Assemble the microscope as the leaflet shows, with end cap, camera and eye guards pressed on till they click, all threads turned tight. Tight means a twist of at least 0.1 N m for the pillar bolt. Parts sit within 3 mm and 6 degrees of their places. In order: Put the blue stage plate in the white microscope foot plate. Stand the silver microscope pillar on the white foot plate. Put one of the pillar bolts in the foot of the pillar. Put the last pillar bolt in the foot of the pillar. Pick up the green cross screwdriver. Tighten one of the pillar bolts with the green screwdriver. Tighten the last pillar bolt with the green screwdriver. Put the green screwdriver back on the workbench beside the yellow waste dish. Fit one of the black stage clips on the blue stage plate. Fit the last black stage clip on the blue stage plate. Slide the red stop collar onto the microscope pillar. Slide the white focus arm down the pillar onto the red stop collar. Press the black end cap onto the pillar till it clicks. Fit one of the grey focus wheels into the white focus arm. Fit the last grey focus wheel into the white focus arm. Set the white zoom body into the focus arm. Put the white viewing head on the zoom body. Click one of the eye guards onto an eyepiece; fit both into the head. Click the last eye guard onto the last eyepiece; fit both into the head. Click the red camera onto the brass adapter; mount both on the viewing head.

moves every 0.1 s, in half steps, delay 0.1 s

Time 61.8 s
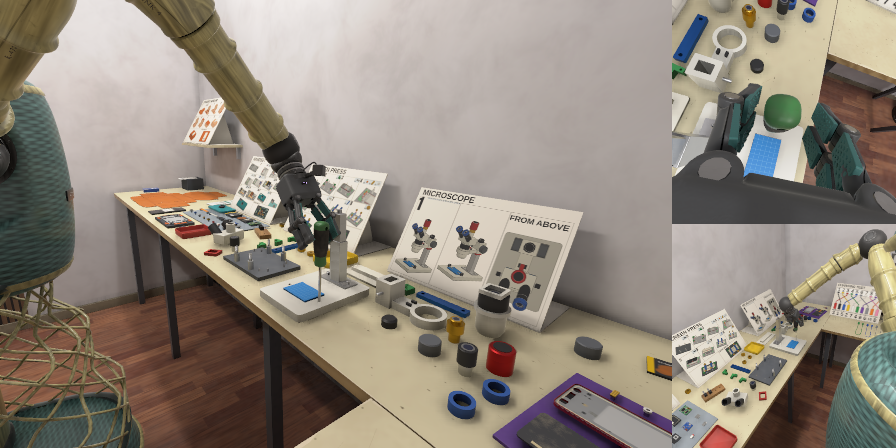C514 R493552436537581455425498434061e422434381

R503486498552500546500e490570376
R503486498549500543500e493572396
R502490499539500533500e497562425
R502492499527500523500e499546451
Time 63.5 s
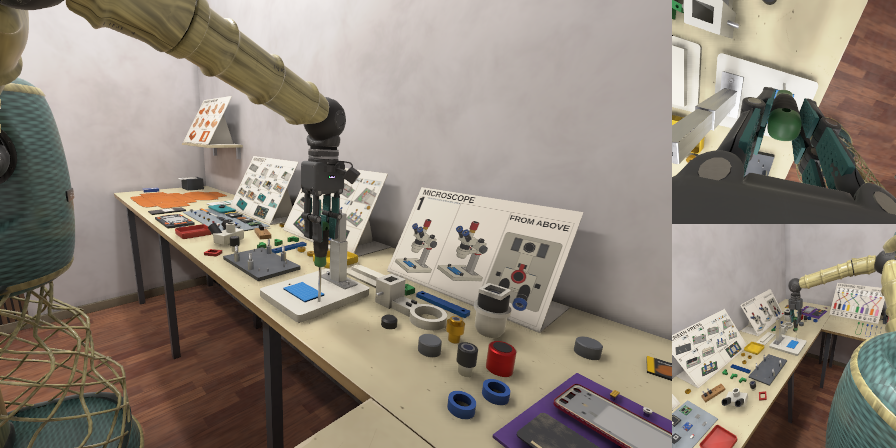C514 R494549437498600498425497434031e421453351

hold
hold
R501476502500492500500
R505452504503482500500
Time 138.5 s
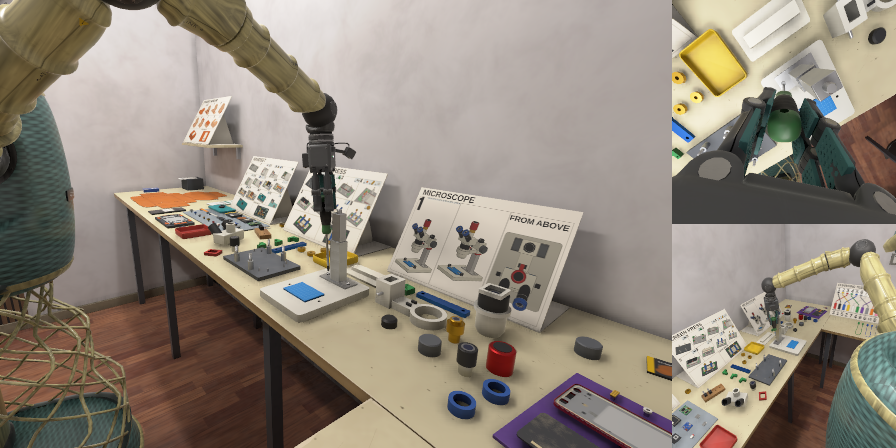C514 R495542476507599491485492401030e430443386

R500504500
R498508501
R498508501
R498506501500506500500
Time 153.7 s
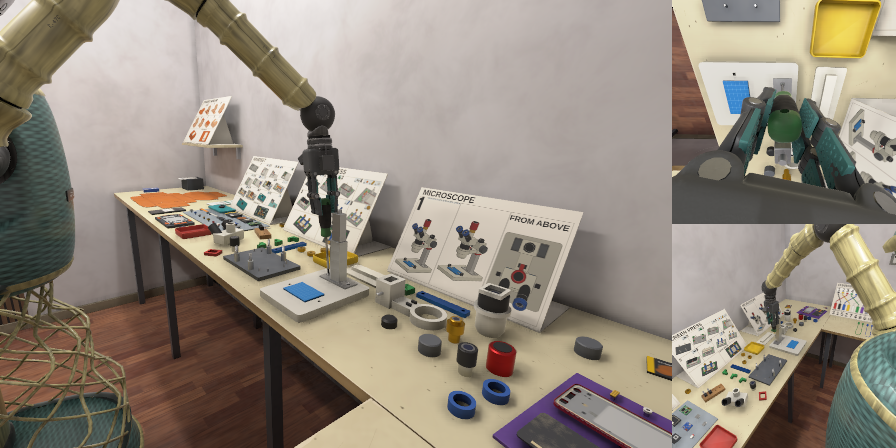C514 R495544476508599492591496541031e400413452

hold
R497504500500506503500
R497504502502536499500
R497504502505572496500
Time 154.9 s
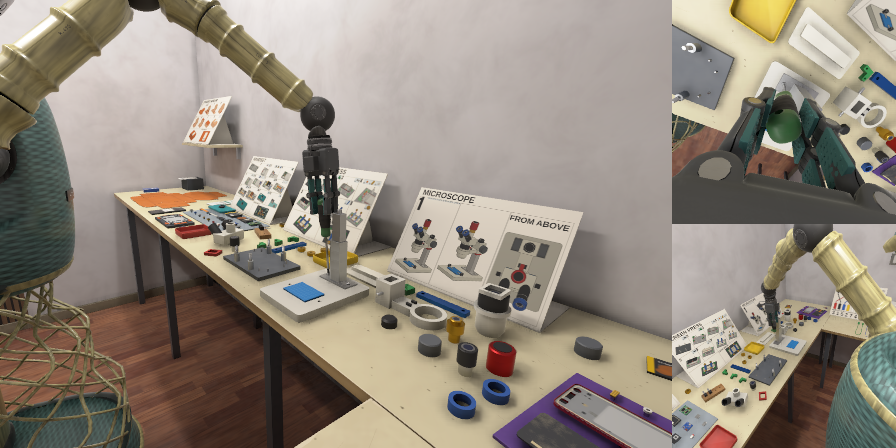C514 R495544476508599491581488442031e392418474

R498500501498498501500
R498496501500492503500
R498492501
R498488501501496502500
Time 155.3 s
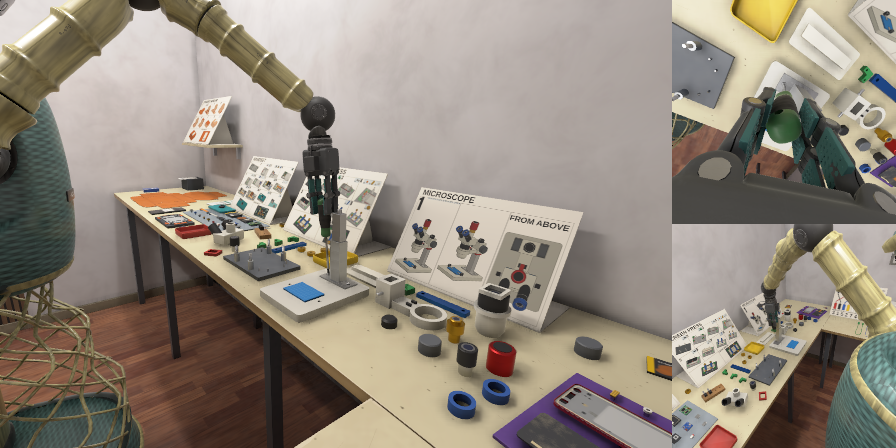C514 R495544476508599491583489445031e392418474

R498490501
hold
hold
R494480495498488501500
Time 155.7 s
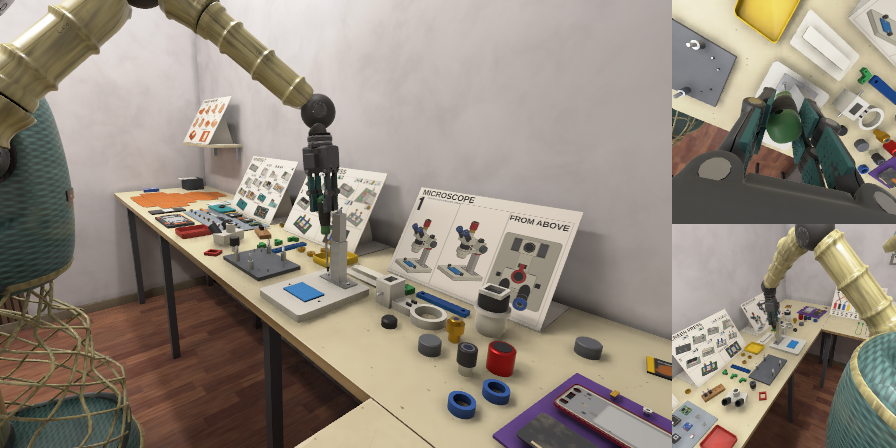C514 R494543477507599492583489445031e391417473

R484460489500474503500
R473450477502458506500
R462454466502444509500
R458468457502436509500
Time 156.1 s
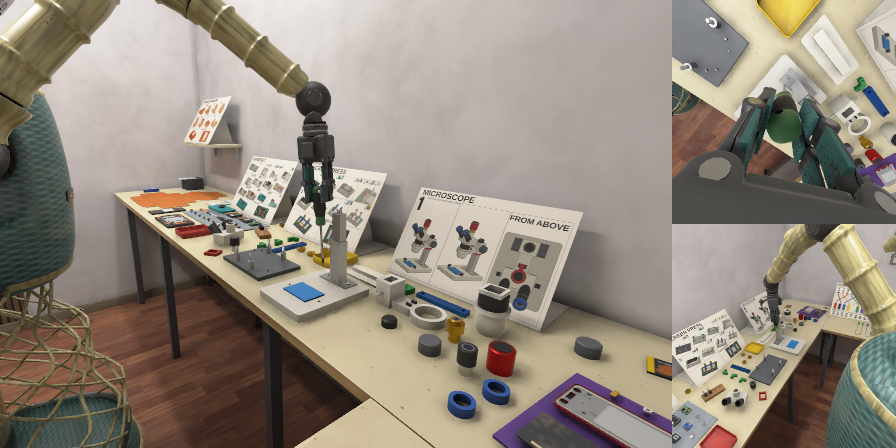C514 R490535473506600493594492466031e389411466

R451484454502432509500
R450498452504432509500
R453508453503434508500e507472388
R456522458504444505500e510484403
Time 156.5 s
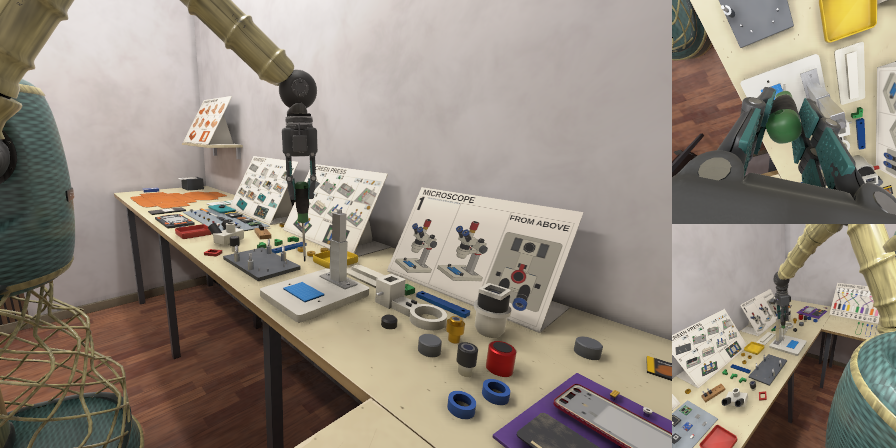C514 R480532463503600498599498516031e386401446

R463532470504456505500
R476536485502472503500
R492534496500486503500
R499524498
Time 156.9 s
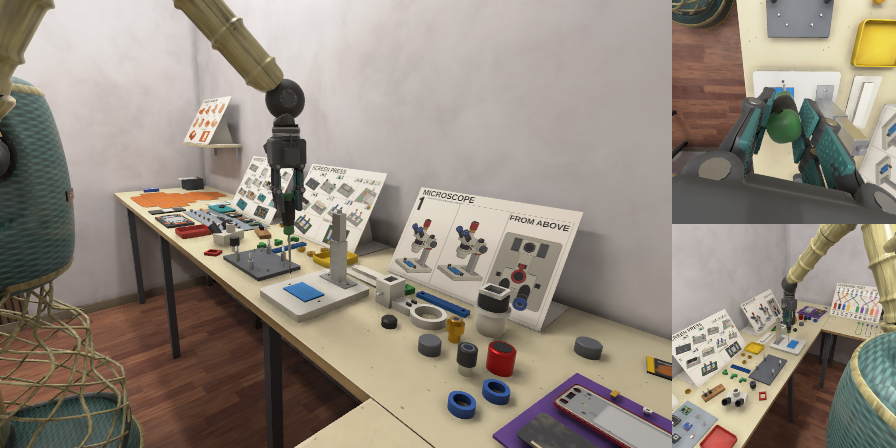C514 R473539458500600501590499543031e389399430

R500508500500498500500
hold
R498498501
hold
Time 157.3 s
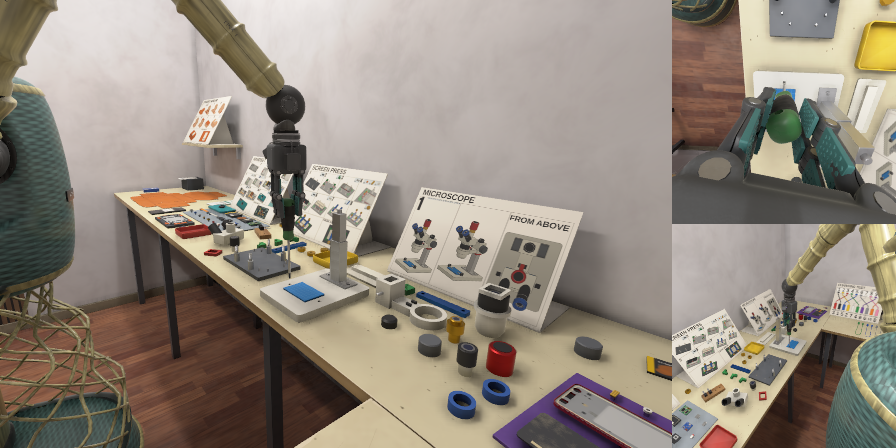C514 R473541458500600500589500545031e391401429

hold
R500506500
R497514500500502500500
R498518501
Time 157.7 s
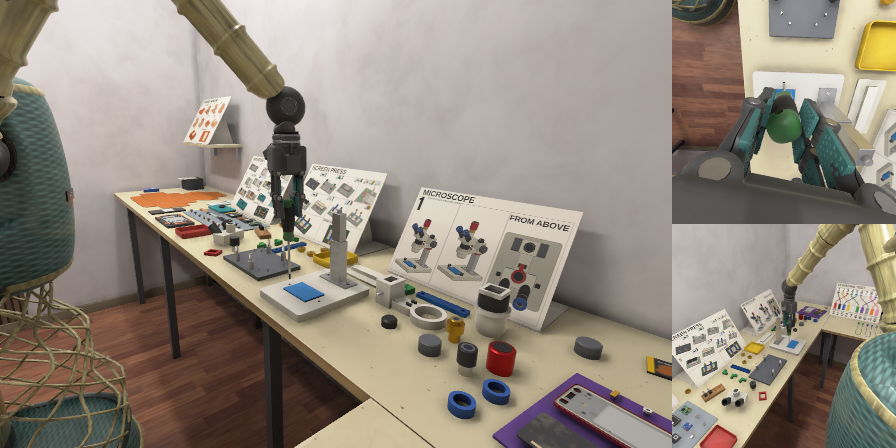C514 R473542458500600500589500545031e391401430

R500518500
R500516500
R499514498
hold
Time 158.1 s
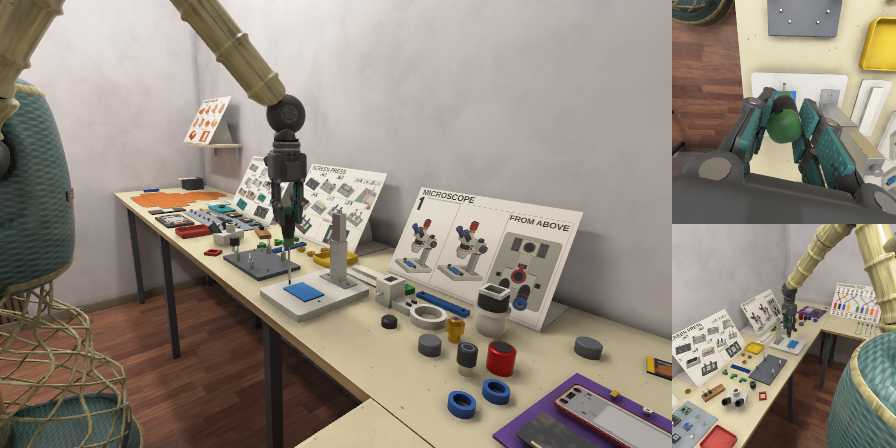C514 R473546458500600500590500544031e393403431

R498502501
hold
hold
R500506500
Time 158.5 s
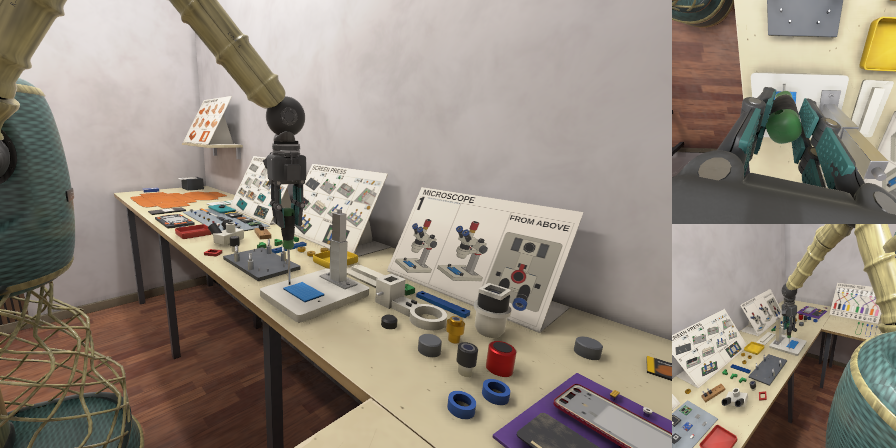C514 R473547458500600500590500544031e394403431

R500514500
hold
hold
hold
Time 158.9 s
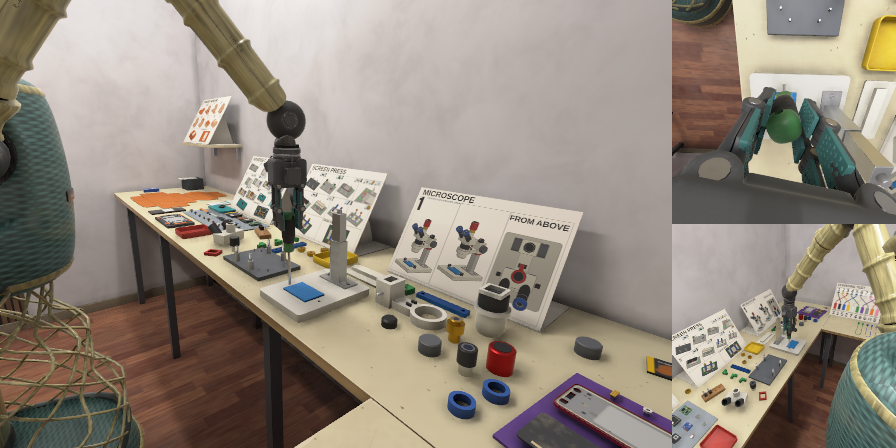C514 R474549458500600500590500544031e395404432

R497500500500500500529
hold
R500500500
hold
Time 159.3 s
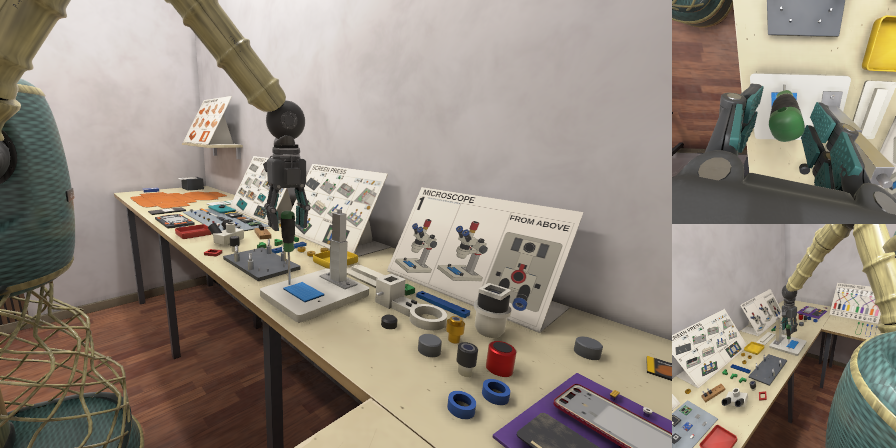C514 R473549458500600500590500544060e395404431

R500500500503500500500
R500502500512500506500
R502504499524500512500
R504510495541500522500e556532367
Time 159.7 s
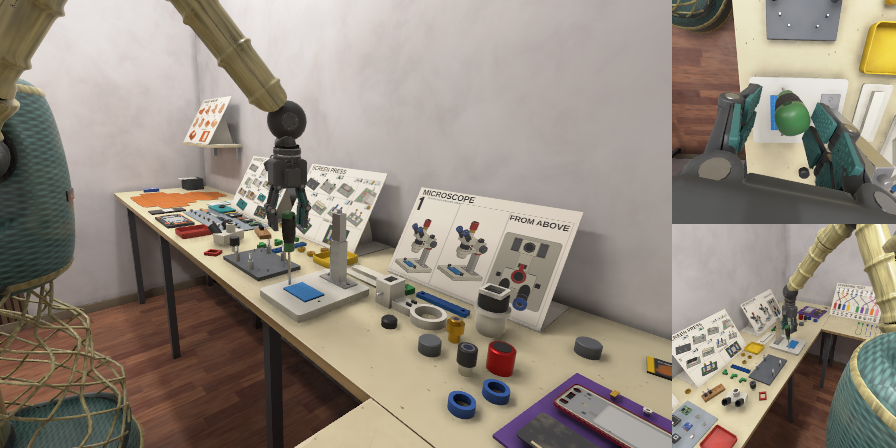C514 R473549458497600506590500544060e396404427

R504512495553500528500e562548355
R504512495560500530500e565564360
R502510496563500531500e563574376
R502510496563500531500e561580400
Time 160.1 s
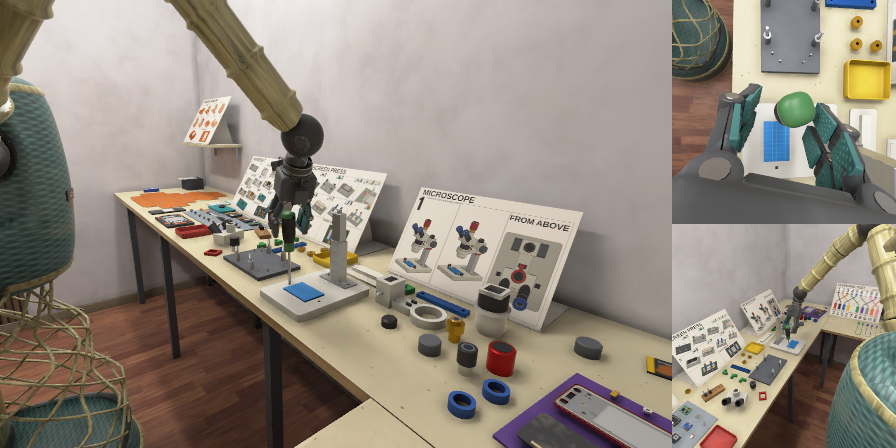C514 R474552457478588543590500544060e408413400

R503510498560500530500e560590406
R503508498560500530500e557608393
R504508495560500530500
R504506492549500526500
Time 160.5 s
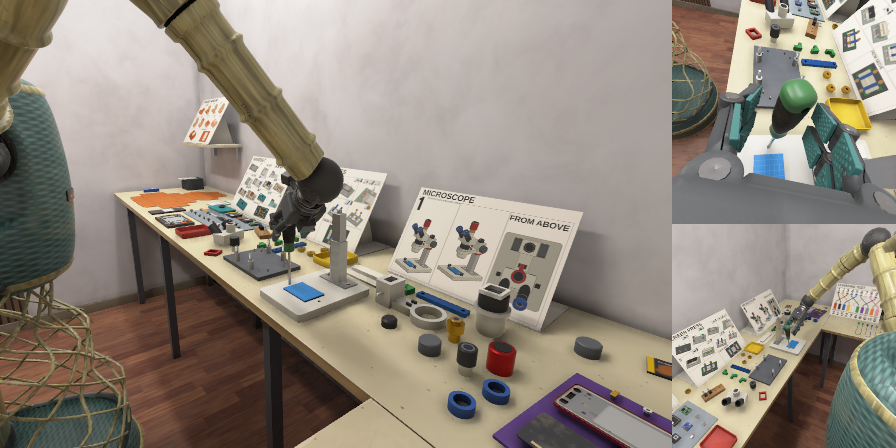C514 R474554456462555575590501545060e420432378

R504504495536500518500
R498500501522500509500
R497498502
R498496504503502500500
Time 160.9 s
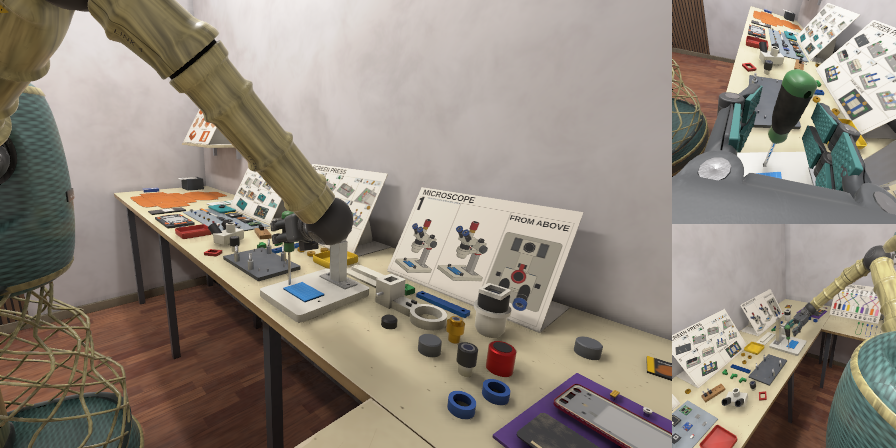C514 R475555455457532585589500545060e426450365

hold
R500502500501500502500
R500500500
hold
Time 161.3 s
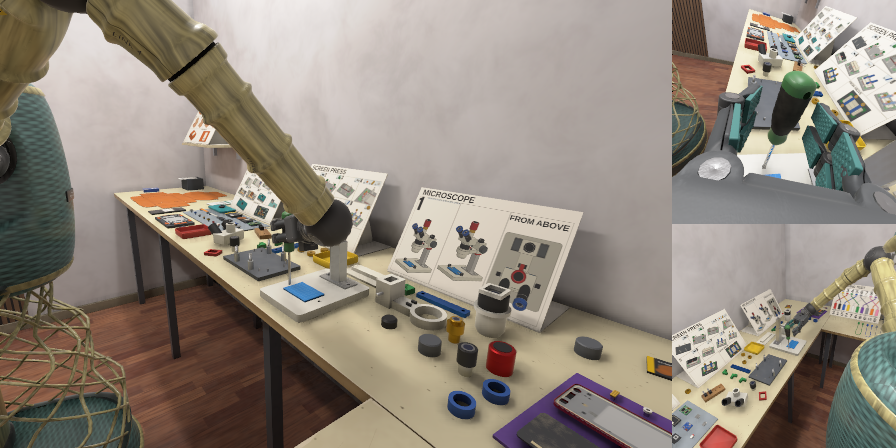C514 R475555455458531585590500544060e426451364

hold
hold
R498500507496500498500
R497500512493500498500
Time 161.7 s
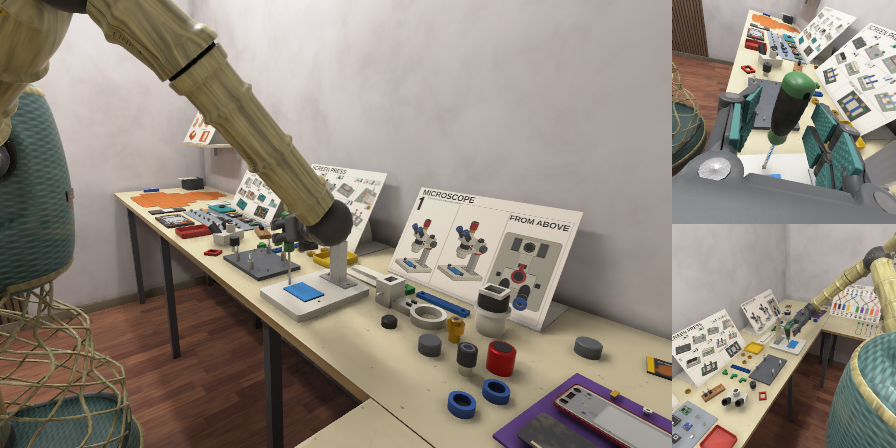C514 R475555455458531585590500544060e427451364

R496498515492500499500
R495498514492500499500
R499500508
hold
